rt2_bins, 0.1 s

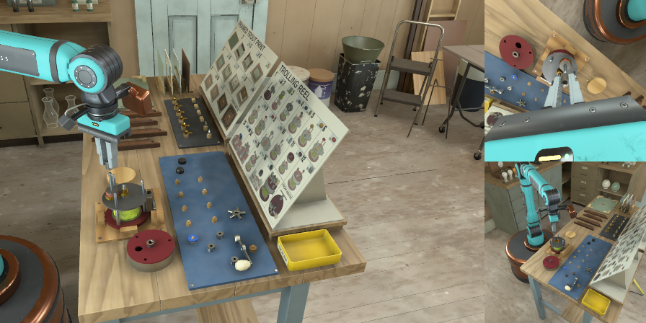R 402 -402 173, 0 0 -100, -45 89 0, 15. Camera 113 -1252 742, 53 65 -54, 80 -60 6

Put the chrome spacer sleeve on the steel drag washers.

0 128 128 125 128 128 128 254
